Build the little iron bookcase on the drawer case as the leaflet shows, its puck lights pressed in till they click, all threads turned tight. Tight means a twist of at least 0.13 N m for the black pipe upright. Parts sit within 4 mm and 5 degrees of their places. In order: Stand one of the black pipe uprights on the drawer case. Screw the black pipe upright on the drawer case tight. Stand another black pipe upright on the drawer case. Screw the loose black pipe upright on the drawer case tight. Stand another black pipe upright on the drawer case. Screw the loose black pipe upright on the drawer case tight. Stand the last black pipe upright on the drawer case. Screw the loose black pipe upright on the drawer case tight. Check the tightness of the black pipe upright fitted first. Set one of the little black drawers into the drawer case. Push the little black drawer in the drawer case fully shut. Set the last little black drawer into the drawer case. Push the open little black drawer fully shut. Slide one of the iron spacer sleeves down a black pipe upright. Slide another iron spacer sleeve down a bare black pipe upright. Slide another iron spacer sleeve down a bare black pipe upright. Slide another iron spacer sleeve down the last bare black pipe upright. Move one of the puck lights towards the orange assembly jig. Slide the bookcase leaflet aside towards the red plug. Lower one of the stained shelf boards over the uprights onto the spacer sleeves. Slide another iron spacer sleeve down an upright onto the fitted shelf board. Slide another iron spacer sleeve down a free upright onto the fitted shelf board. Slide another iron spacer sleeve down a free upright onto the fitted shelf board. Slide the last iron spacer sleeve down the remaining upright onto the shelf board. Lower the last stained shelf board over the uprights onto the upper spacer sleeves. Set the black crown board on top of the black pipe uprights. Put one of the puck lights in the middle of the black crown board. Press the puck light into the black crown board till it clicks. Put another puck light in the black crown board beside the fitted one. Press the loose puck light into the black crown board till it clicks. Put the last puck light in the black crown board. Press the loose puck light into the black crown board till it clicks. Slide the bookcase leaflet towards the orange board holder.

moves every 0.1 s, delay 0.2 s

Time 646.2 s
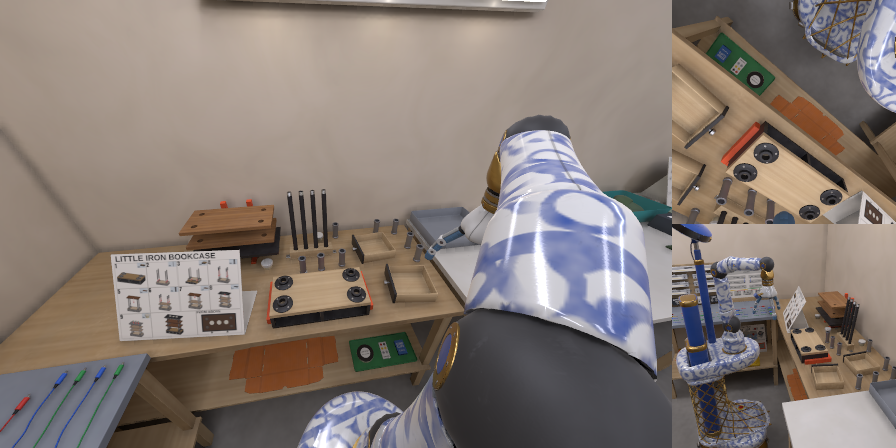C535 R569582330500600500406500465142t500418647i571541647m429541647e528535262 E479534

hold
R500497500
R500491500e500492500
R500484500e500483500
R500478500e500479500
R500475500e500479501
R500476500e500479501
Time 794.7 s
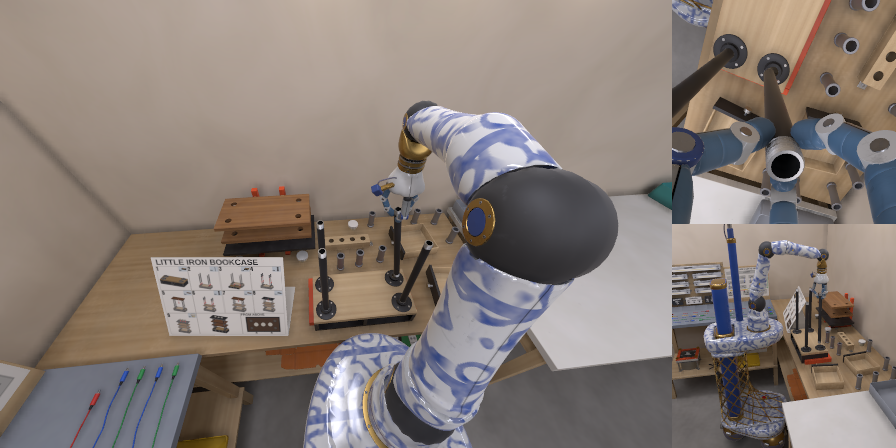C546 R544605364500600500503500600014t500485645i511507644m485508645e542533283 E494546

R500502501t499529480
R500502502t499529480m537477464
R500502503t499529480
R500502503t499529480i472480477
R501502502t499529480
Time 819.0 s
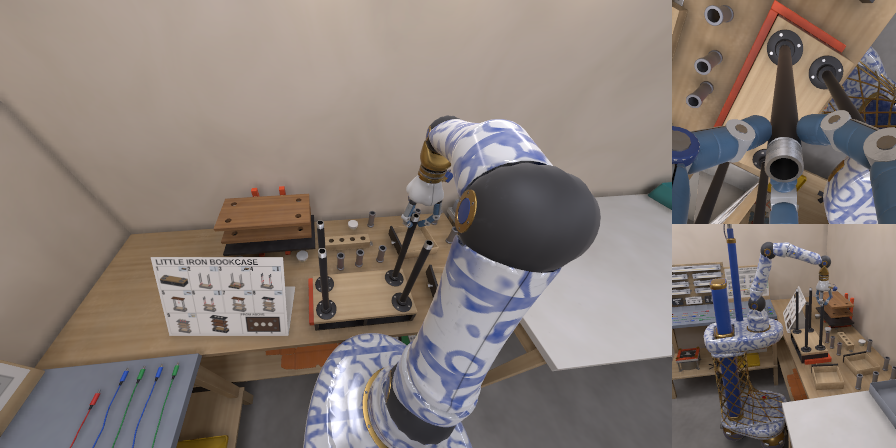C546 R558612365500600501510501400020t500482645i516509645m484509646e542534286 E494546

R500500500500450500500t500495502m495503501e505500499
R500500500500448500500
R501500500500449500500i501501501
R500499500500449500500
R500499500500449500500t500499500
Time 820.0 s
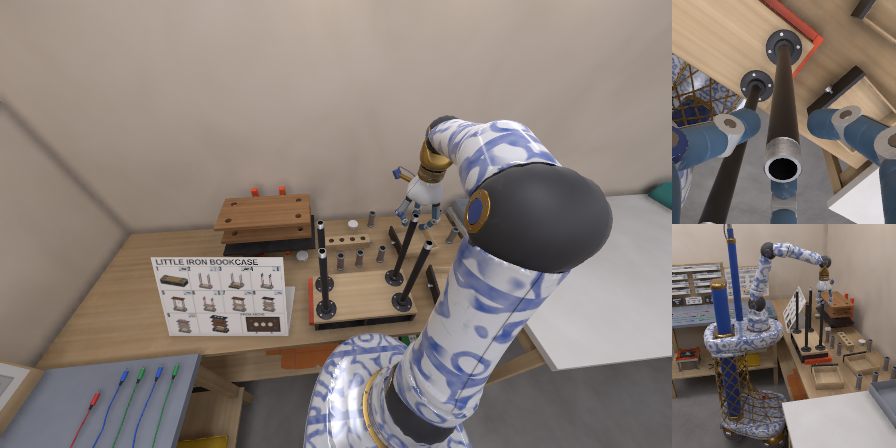C546 R558612365500600500596500529035t500474646i522513647m478512646e545534286 E494546

R500500500500449501500
R500499500501449500500
R500499500501449500500
R500500500500449500500
R500500500500449500500e506501500
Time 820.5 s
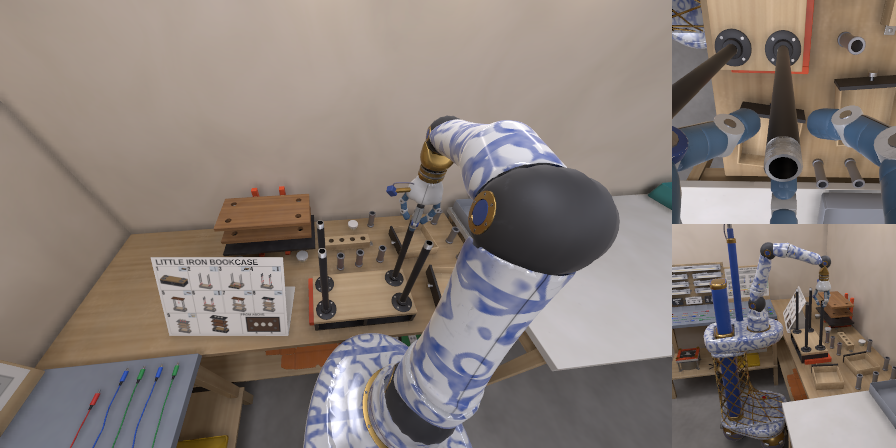C546 R558612365500600501530499595035t500474646i522513647m478512646e545534286 E494546

R500500500500449500500
R501500499500449499500
R500500500500448500500
R499499500500448500500
R500499500500449500500
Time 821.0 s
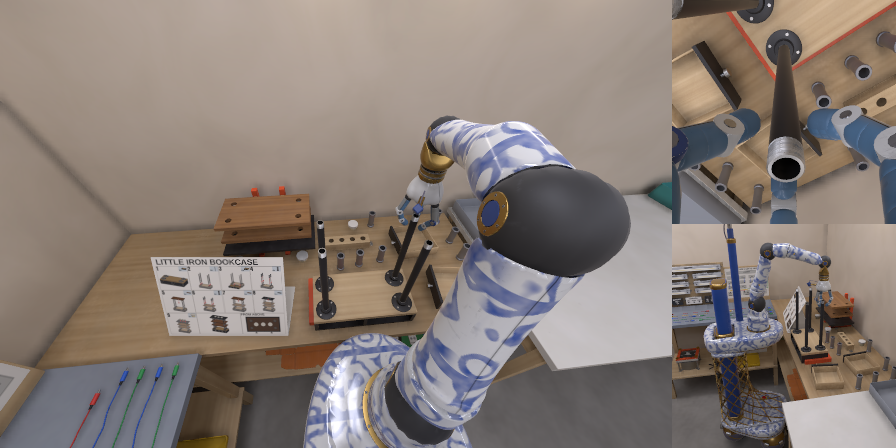C546 R558612365500600500438500579035t500474646i522513647m478512646e547534286 E494546

R500500500500449500500
R501500500500449500500
R500500500501449500500
R500500500501449500500
R500500500500449500500
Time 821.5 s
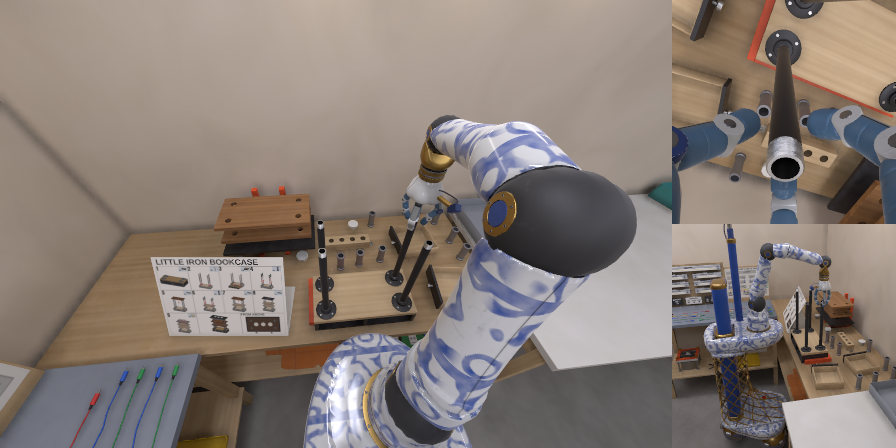C546 R558612365500600500400500494035t500474646i522513647m478512646e549535286 E494546

R500500500500448500500e507501499
R500500500501448500500
R500499499501453500500
R500499500500471500500
R500500500500490500500
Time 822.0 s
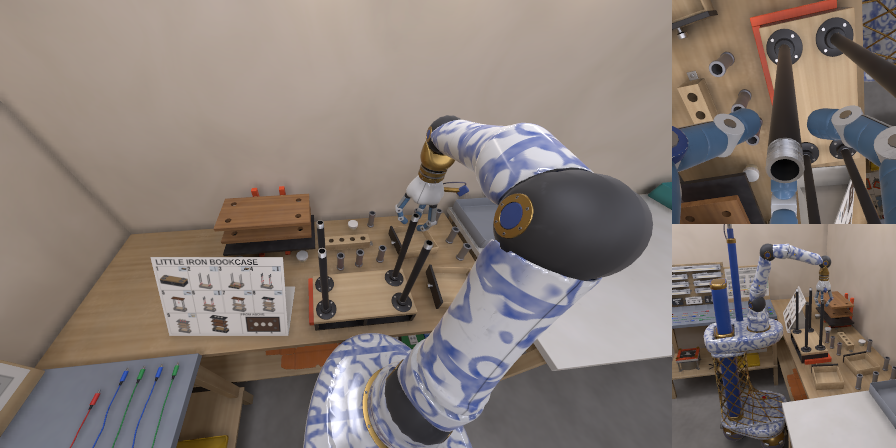C546 R558612365500600501449500414035t500474646i522513647m478512646e551535285 E494546

hold
hold
Rt500502500i498498500m501499500
R500500500500500499500t500508500i493496500m506496500
Rt500511500i491494500m509495500
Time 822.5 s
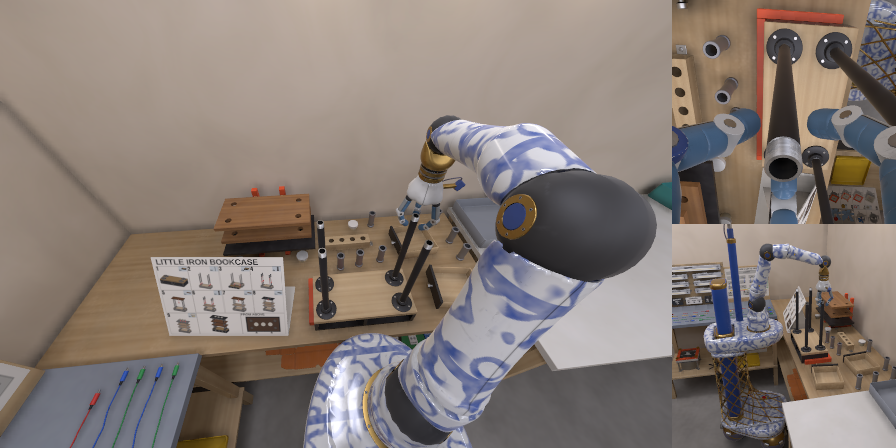C546 R558612365500600500464500407035t500474646i522513647m478512646e552535285 E494546

Rt500508497i489494495m510494496
Rt500501500i498499500m501500500
Rt500505498i494496497m505497498
R500500500500501500500t500517492i479488487m520489488
R500500500t500528483i466480473m533481474
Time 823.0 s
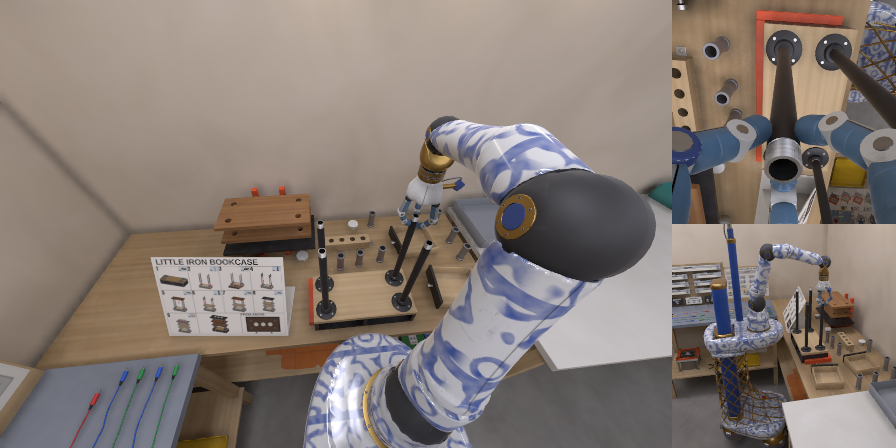C546 R558612365500600500465501407019t500482646i515509646m485509646e552535285 E494546

Rt500531479i463478466m536479468
hold
Ri464479467m535480469
R500499500500504500500i465479468m534480470
R500499500500522500500t500529480
R500499500500542500500
R500499500500553500500
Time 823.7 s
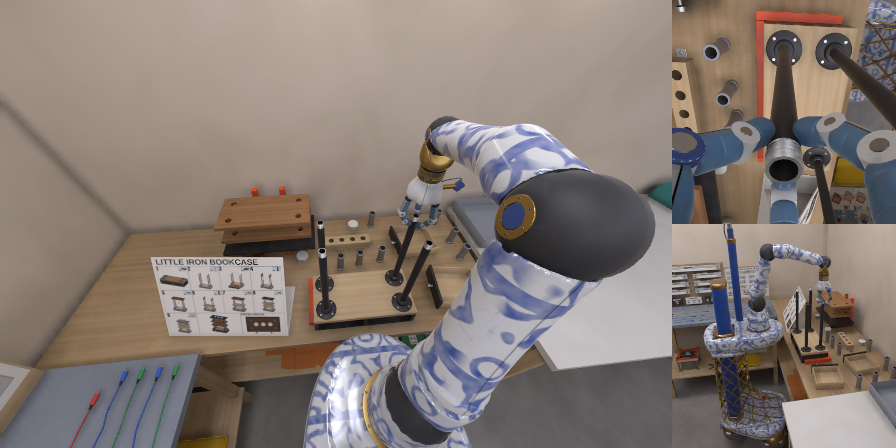C546 R558612365500600500462500408014t500485645i513508645m487507645e552535285 E494546

R500499500500555500500t500530480i464478467m535480469
R500499499500554500500
R500499499500555500500
R500499500500555500500
R500499500500554500500
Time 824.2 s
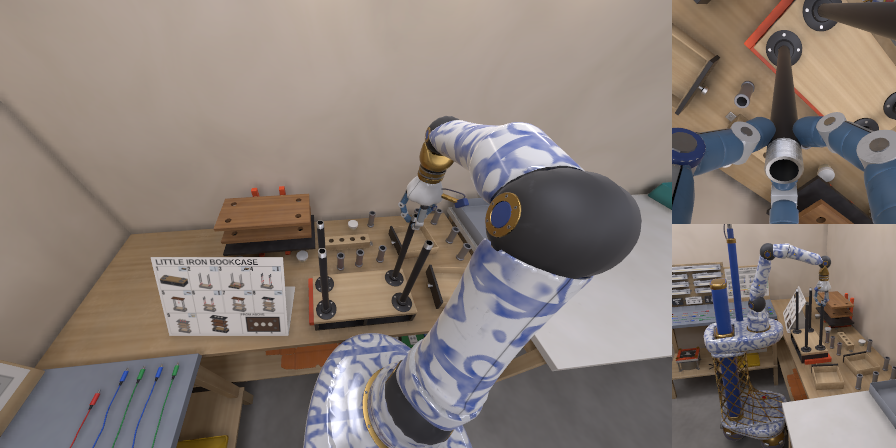C546 R558612365500600500403501475014t500485645i513508645m487508645e549535285 E494546

R500499500500554500500
R500499500500554500500
R500499499500554500500
R500500499500554500500
R500500500500555500500
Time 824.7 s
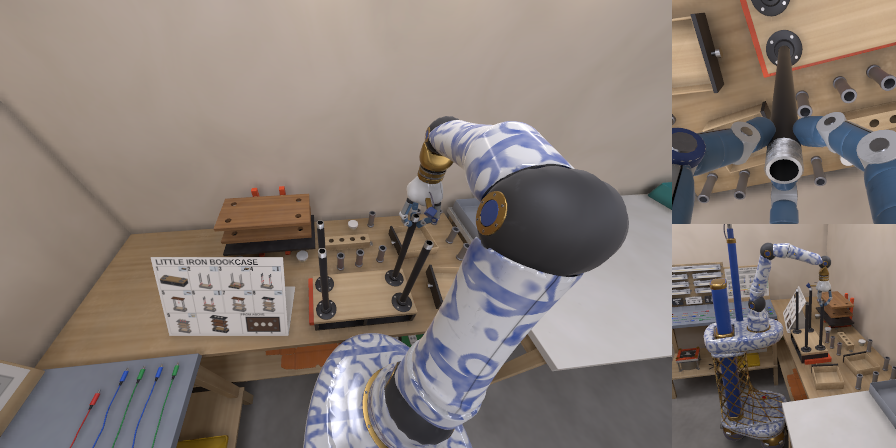C546 R558612365500600500429500570014t500485645i513508645m487508645e547534286 E494546

R500499500500554500500
R500499500500554500500e501500500
R500500500500555500500
R501500499500555500500
R500499499500555500500
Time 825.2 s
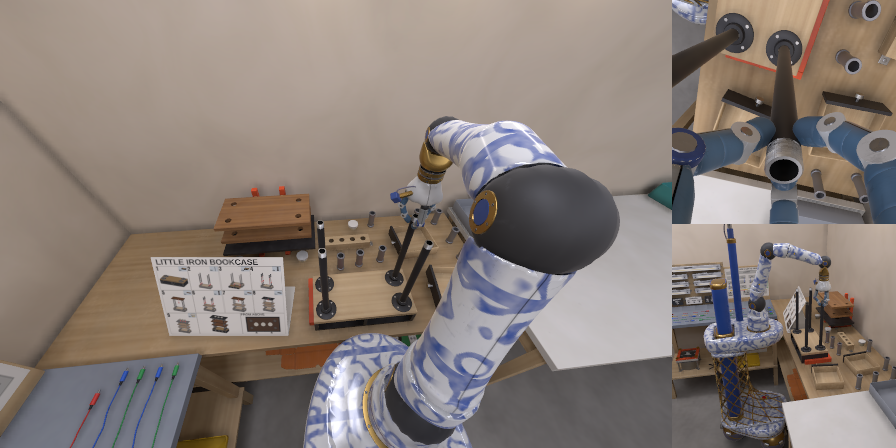C546 R558613365500600500523500597014t500485645i513508645m487508645e546534286 E494546

R500499500500554500500
R500500500500554500500
R500500500500554500500i464479467m533479470
R500499500500551499500t500529480i462482467m531476470
R500499501500532499500t500529481i460485468m527474472
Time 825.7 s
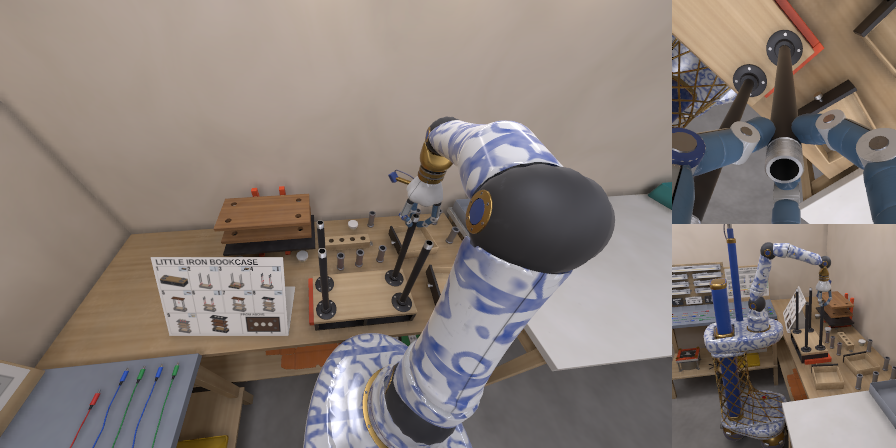C546 R558613365500600500595500530014t500485645i515505645m490510645e545534286 E494546

R500499502500511500500i459488468m524473473
Rt501528482i459489469m522472474
Rt501528482i459490470m522471475
R501499501500503500500
R501499501500518500500t501527482i459491470m521470475
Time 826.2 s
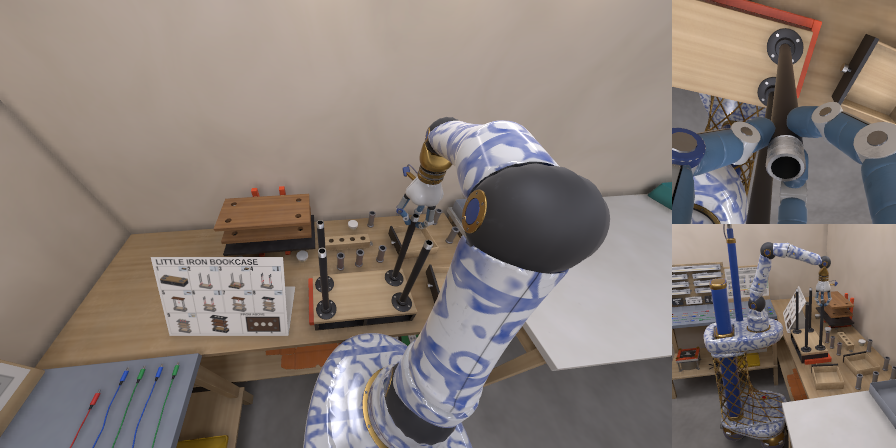C546 R558613365500600500598500482015t500485645i517501645m494512644e544534286 E494546

R500499501500532499500t501527483i459492470m520470475
R500499502500525499500t501527483i458493471m520469475
R501499501t501527482i458494470m520468474
Rt501527483i460496472m520466474
Rt502527483i460497472m520465473
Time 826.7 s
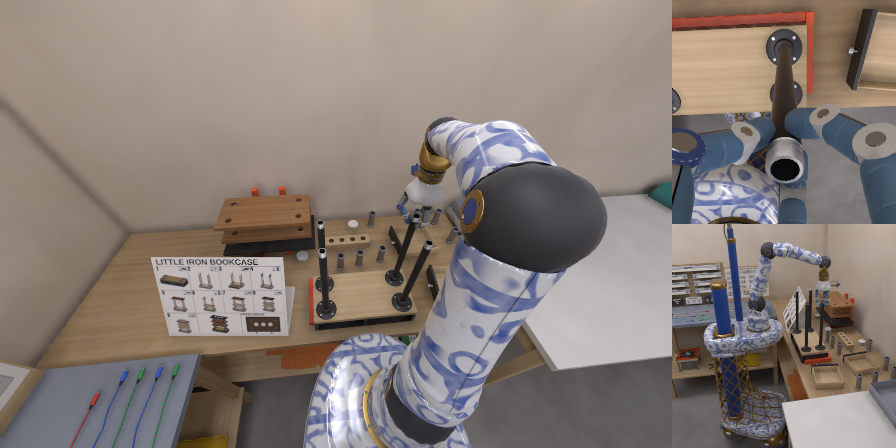C546 R558613365500600500588500452014t500485645i515500645m492513644e544534286 E494546

Rt502527483
Rt502527483i460499472m520464472
Rt502526483i459499473m519464472
Rt502526483i459500473m519463472
R501499499t502527483i459501473m519462472
Rt502527482m519462471
Rt502528482i458502472m519461471
Rt503527482
Rt501515492i475499487m513477486
R500499499t500499500i499500500m501500500
Ri501501500m499500500
R500500500t500499500i501502500m499500500
R500497500t500499500i500502500m498500500
R500490500t500498500i501502500m497500500
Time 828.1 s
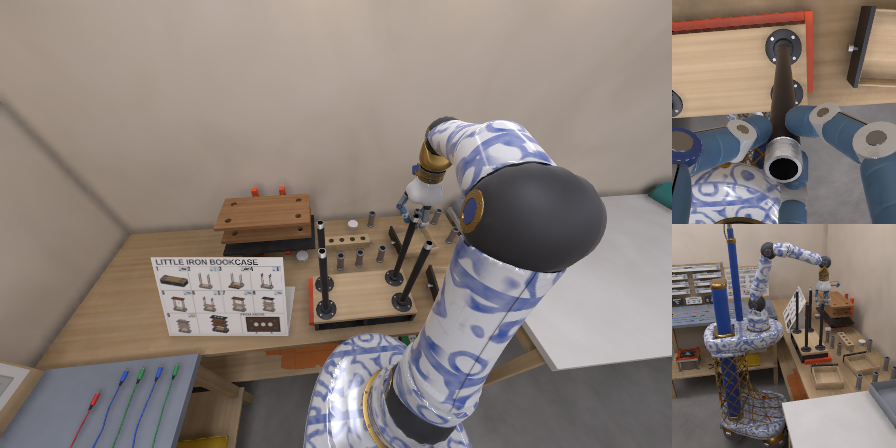C546 R558612365500600500588500452019t500483646i518500646m491514645e543534286 E494546

R499481499500499500500t500491500i507509500m489502500
R498472497500498500500t500488500i510512500m487502501
R493470491500495500500t500491501i507510501m488502501
R484472481500488500500i503506501m493501501
R477478474499484500500m497500501
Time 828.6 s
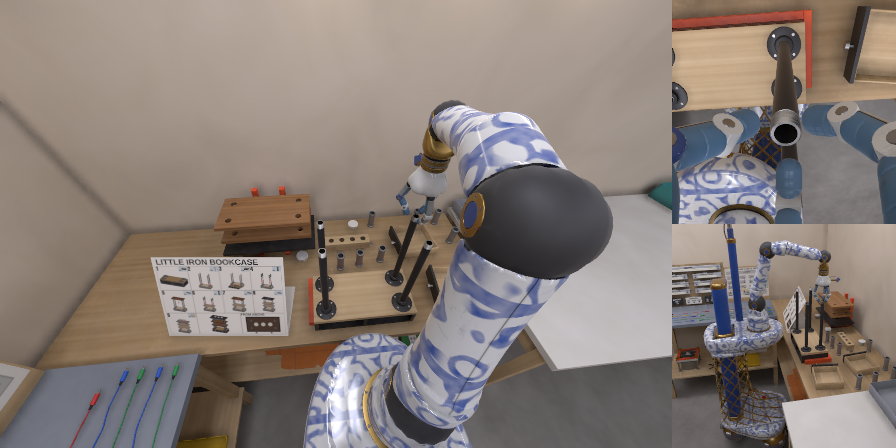C546 R557603364501600500589500454037t500472646i524510646m479515646e543534285 E494546

R473483472499482500500
R470488475499482501500i500501500m499499500
R465493477499482501500
R460498479499482500500
R455502482499481500500
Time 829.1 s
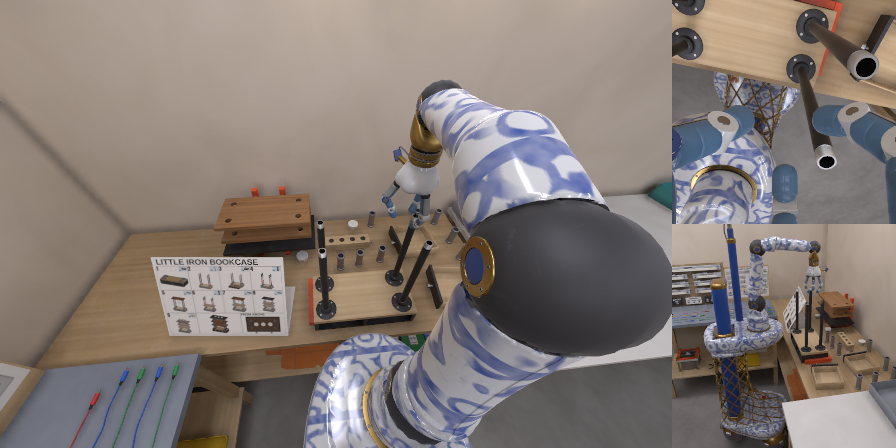C546 R543593350500600500598500482043t500470647i526514646m474515647e536531271 E494546

R452504484499482501500
R451505484500482501500
R450505484500482501500
R451505484499482501500
R452505485499482501500
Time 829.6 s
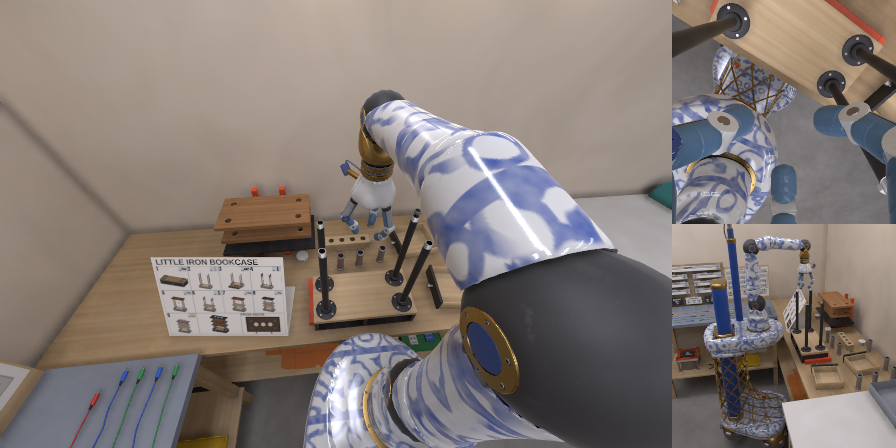C546 R518595341501600501598499517044t500470647i526515646m474515646e532531261 E494546

R452506485500482501500
R461509489500485501500
R477512497500489501500
R491511502500494501500
hold
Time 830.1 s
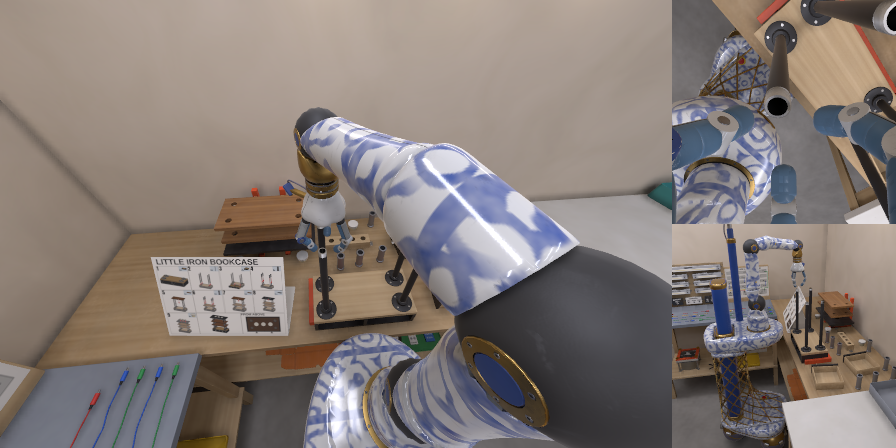C546 R495599334501600500588499547044t500470647i526515646m474515646e532531261 E494546

hold
hold
R500500501
R500506500
R499518500499499500500
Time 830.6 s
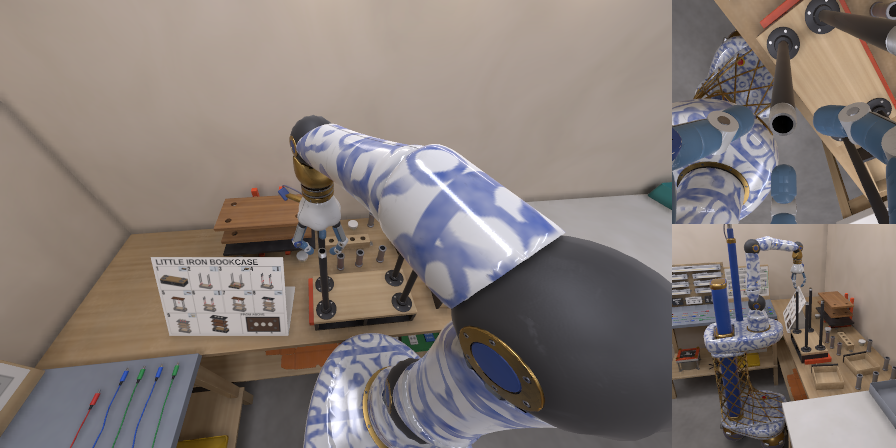C546 R493601334500600500587500550044t500470647i526515646m474515646e531531263 E494546

R499525499
R500526500
R500519499
R500509499
hold
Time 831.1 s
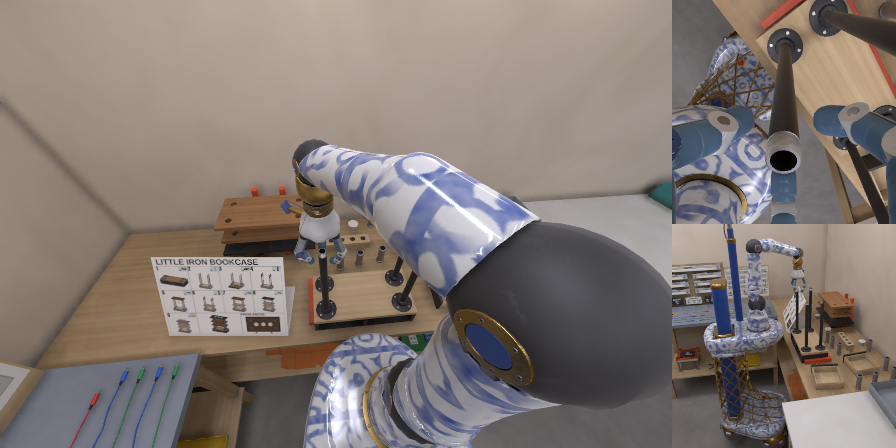C546 R493612334500600499586500550044t500470647i526515646m474515646e531531265 E494546

hold
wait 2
R500500501
hold
R500500501
hold
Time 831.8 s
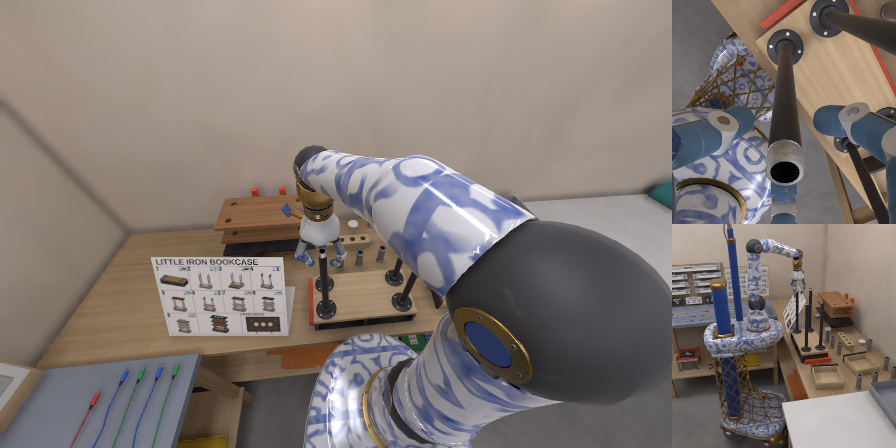C546 R493613334500600500586500550044t500470647i526515646m474515646e531531266 E494546

R500500500
hold
Rt500506500i495497500m505498500
Rt500512500i491495500m510495500
Rt500512500i490494500m510494500
Rt500508500i490494500m510494500
Rt500509496i489494495m511494495
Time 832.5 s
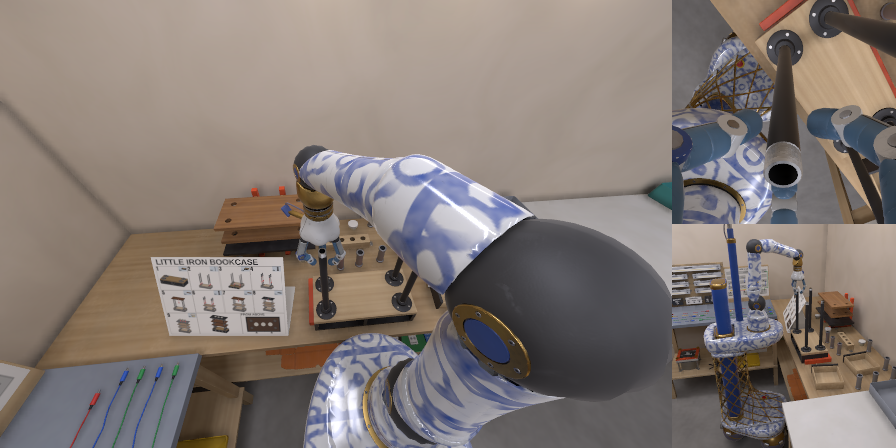C546 R493613334500600500586500550030t500478647i520512647m480512647e531531266 E494546

R500500500500501500500t500519490i477487485m523487485
Rt500522487i475486481m527484480
Rt500520489i477487483m525485482
Rt500520488i476486483m525484481
Rm526484481
Rt500521488
Ri475486482m526483480
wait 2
R500498500500511500500
R500498500500531500500
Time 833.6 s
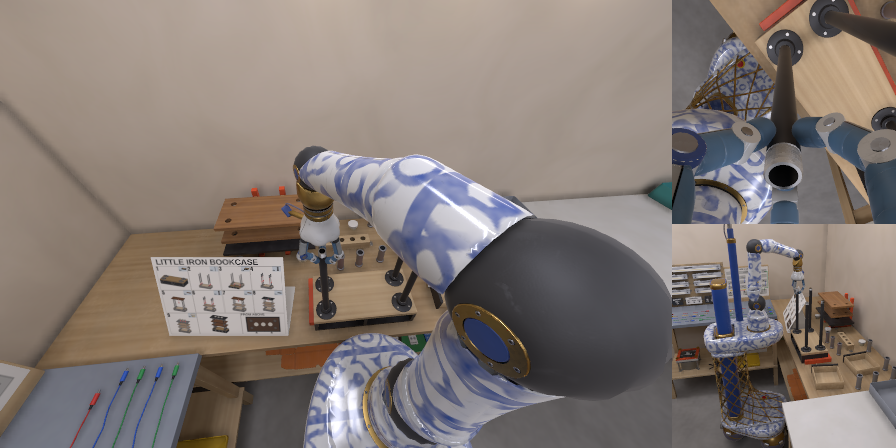C546 R493613334500600499587500550015t500485645i513507645m486509646e531531266 E494546

R500499500500546500500
R500499501501551500500t500524486i469487478m527479477
R500498501500540499500t500523486i469490479m524477478
R500498500500519500500t500519489i472496483m518475482
Ri473499484m516473482
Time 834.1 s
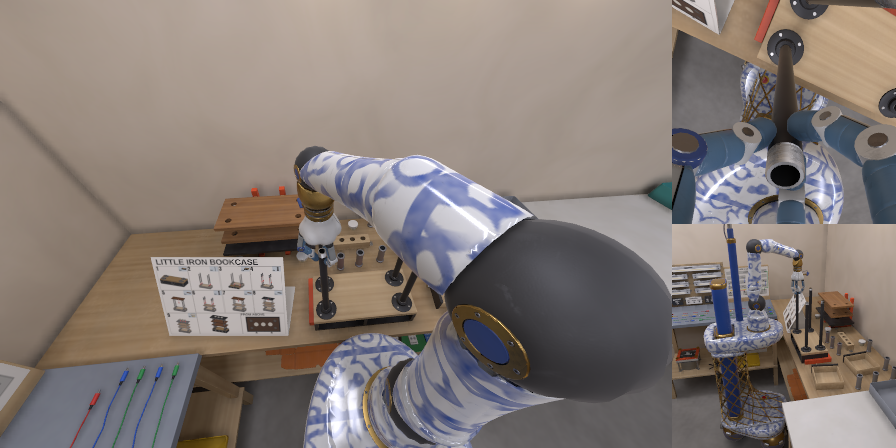C546 R493613334500600500600500492014t500486645i515502645m491514645e531531266 E494546

Ri472499484m516471481
Rt500522486i469498481m519469478
Rt500512494i484497492m511483491
Rt500499500i500499500m501500500
Ri501500500m499500500
Rt500499500i501501500m499500500
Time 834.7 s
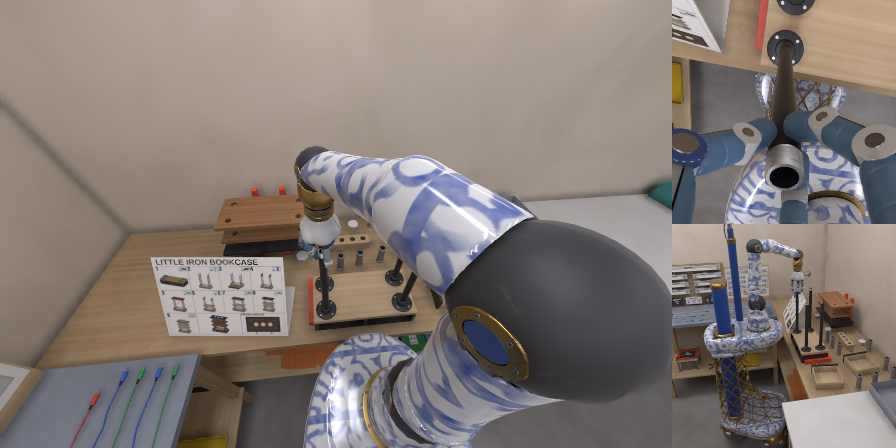C546 R493613334500600500597500476014t500486645i514501644m491515645e531531266 E494546

Rt500499499i501502499m498500499
Rt500498499i501502499m498500499
R500500500500489500500t500492500i506507500m492501500
R500500500500468500500t500492501i506510501m490498501
R500500500500454500500i504508502m492497502
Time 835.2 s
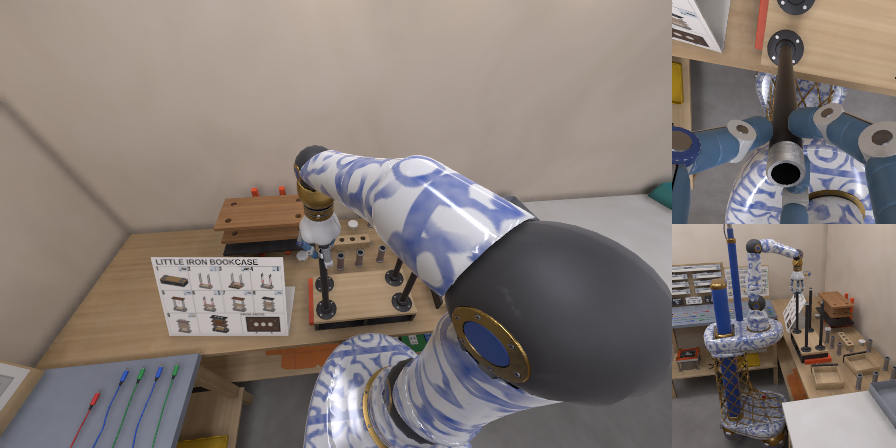C546 R493613334500600500598500478021t500483645i518502644m488516645e531531265 E494546

R501500500500450500500t500498501m495497501
R501500500500461500500t500499501i500502501
R500500500500481500500
hold
Ri500501500
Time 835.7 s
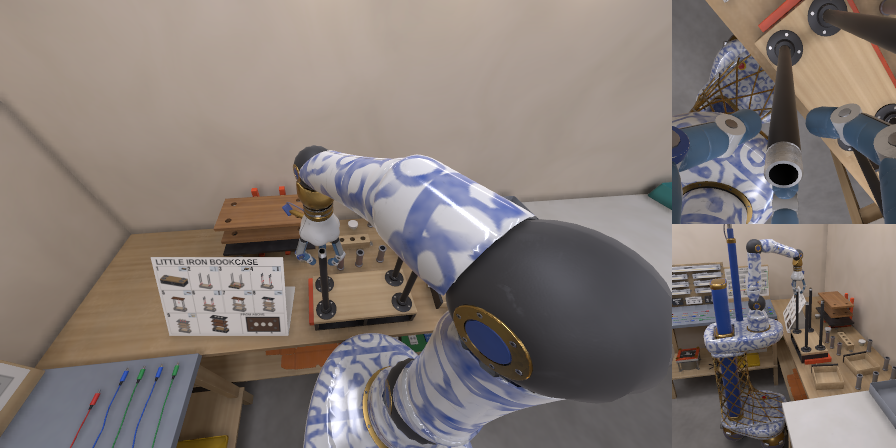C546 R493613334500600500587500549034t500475646i522512646m479513646e531531266 E494546

hold
R501499500t500506500i495498500m504497500
R501498499t500511500i490495500m509494500
R501498499t500504498i494497498m505496498
Rt500515493i481489490m519489490
Rt500499500i501500500m499500500
Rt500511496i486492493m514492493
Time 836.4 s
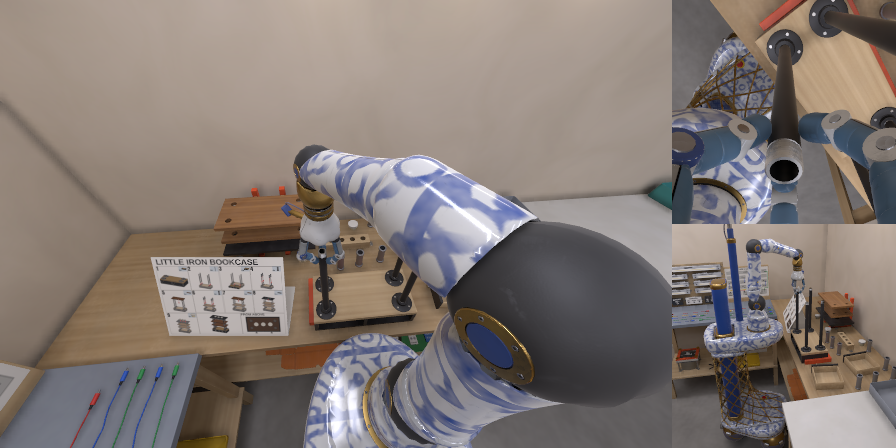C546 R493613334500600500587500550020t500483646i516509646m484509646e531531265 E494546

Rt500523487i472484480m528484480
Rt500531479i463479467m536479467
Ri465480468
Rm535479468
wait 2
R501499500500513500500
R501499500500534500500
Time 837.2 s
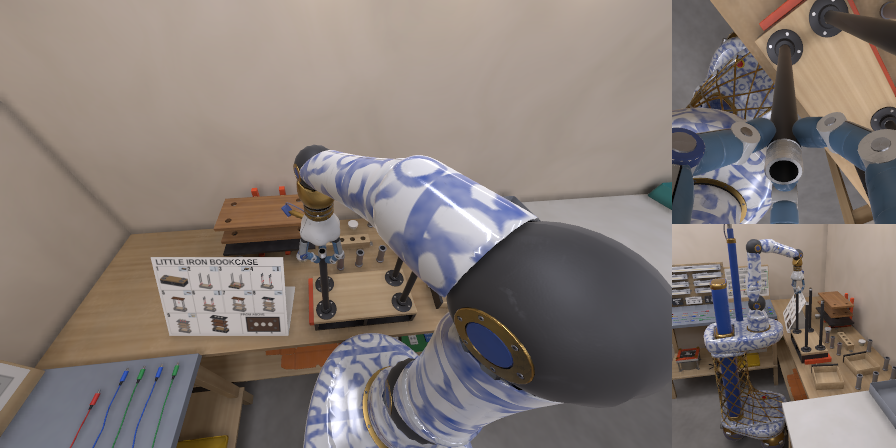C546 R493613334500600500587500550014t500485645i513508645m487508645e532531265 E494546

R500499500500537500500
R500499501501520500500i462484469m532477470
Ri460487468m528476471
R500499502500501500500
Ri458488468m527474472
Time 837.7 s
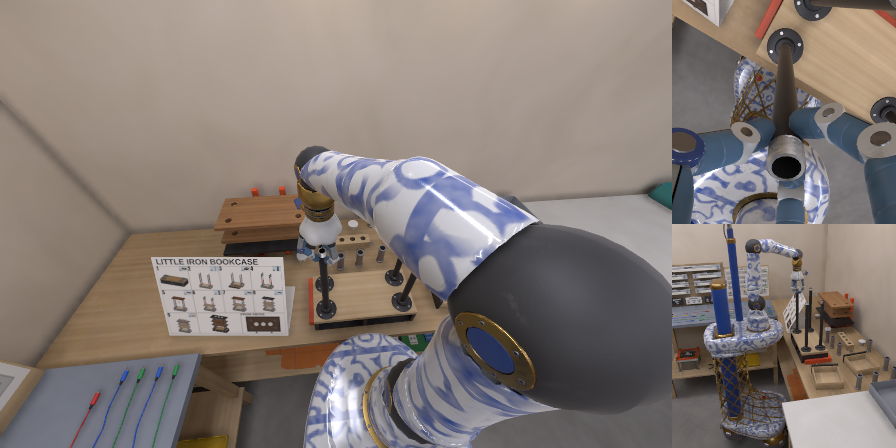C546 R493613334500600500599500511014t500485645i517503645m492511644e531531265 E494546

R500499502500508500500
R500499502500523500500i458489468m526473472
R500499502500526500500
R500499502500514500500t501529480i457491467m526472471
Rt501529481m526470470
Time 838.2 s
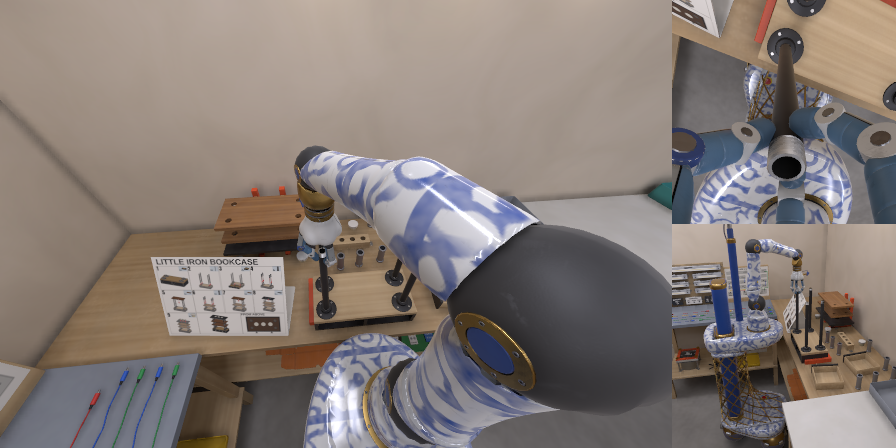C546 R493613334500600500600500491014t500485645i517502645m492511644e531531265 E494546

R501499501500501500500
Rt501529481i457493467m525468470
R501499501500506500500t501529481
R501499501500515500500t501529480m525467469
R501499501500516500500t502529481i456494467m524467469
R501499501500509500500t502529480i456495467m524465468e496500498
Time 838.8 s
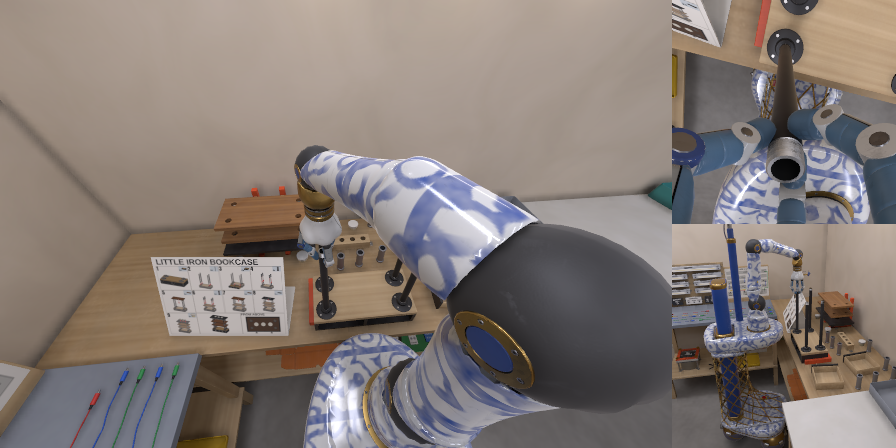C546 R493613334500600500598500481014t500486645i516502645m492512644e531531265 E494546

Rt502529480i457496467m523464468
Rt502529480i458498469m524463468
Rt502529480i459499469m524463467
R500498499500513500500t502529480m524462467
R500498499500535499500t502529480i459500469
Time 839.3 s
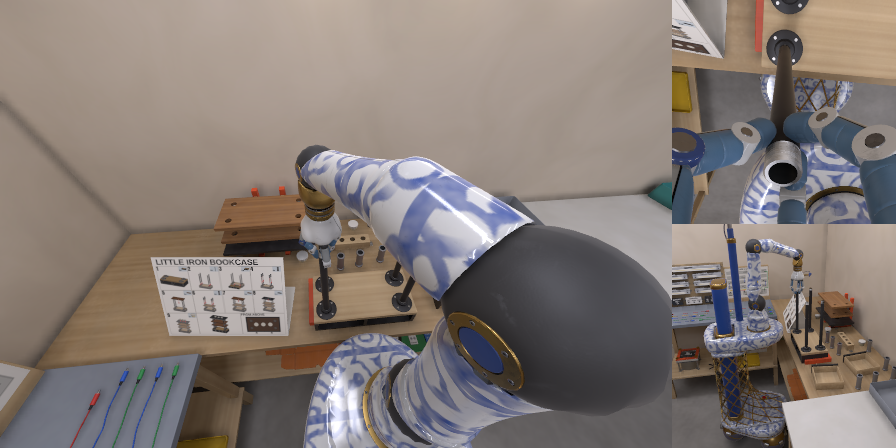C546 R493613334500600500594500467013t500486644i513501644m491513644e530531265 E494546

R500499499500538499500t502529480i459501470m523460466
R500498497500522500500t502528481i460503471m522458466
Rt502527481i461505472
R499498497t503527482i461506473
Rt503527482
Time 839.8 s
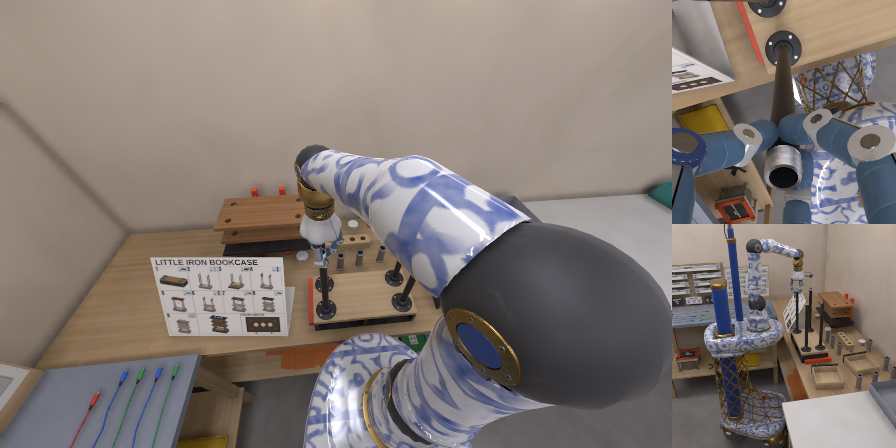C546 R493613334500600500574500432012t500487644i511499643m493516644e530531265 E494546

R500498498t501514492i476498485m518473481
R500499499t500499500i500499500m500499500
R500500500t500499500i501501500m499500500
Rt500499500i501502500m498500500
Rt500499500i501503500m498500500
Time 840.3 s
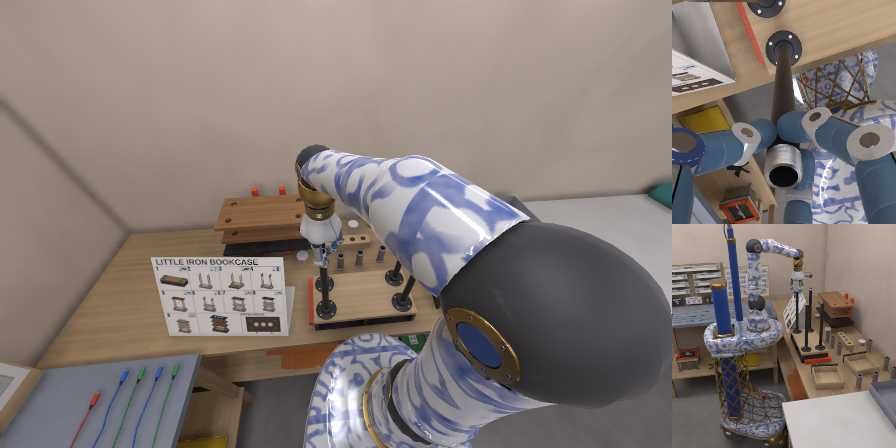C546 R493613335500600500573500432015t500485644i513497643m494518644e530531265 E494546

R500500500t500498500i502503500m497500500
R500496500t500489501i510510502m489502501
R500489500t500483502i516517503m479501502
R501480502t500487502i513514503m482499502
R503471505t500493501i507508501m489498501
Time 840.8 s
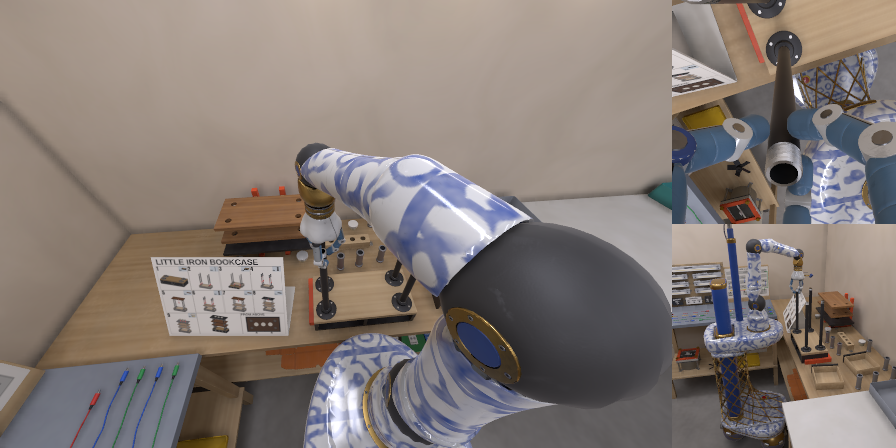C546 R493612335500600500573500431027t500478645i519504644m486519645e530531265 E494546

R509472515500498499500i502503500
R519480531500496498500m499499500
R527488543500495497500i500501500
R529491547500495497500
R529492546500495497500
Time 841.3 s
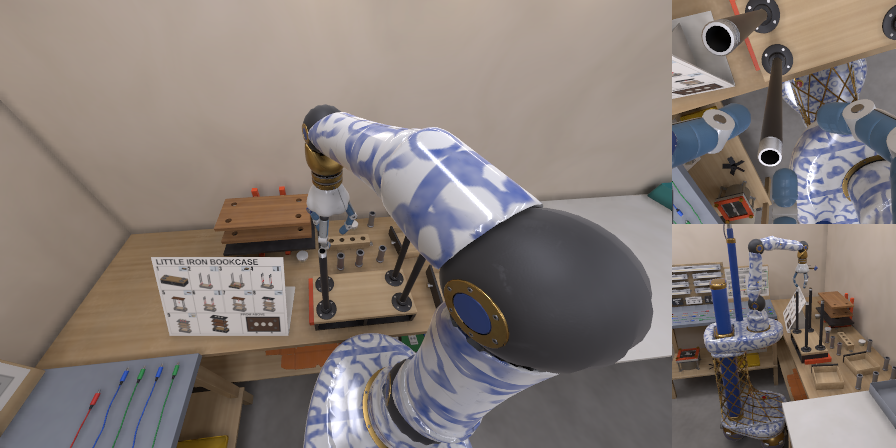C546 R499599344502600500575499434049t500468647i528516646m472517646e532531269 E494546

R530493546500494497500
R532494545500494497500
R535496543500494497500
R538498539500494497500
R543500535500495497500
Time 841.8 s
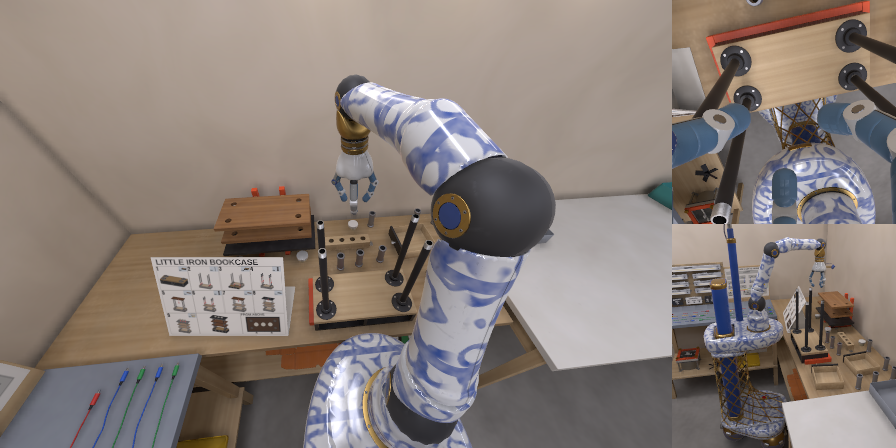C546 R516595369506600499581494442049t500468647i528516646m472517646e538535291 E494546

R547502528501495497500
R550506519501495497500e517508512
R552509511500495497500
R553510504500496498500
R553512498500497498500
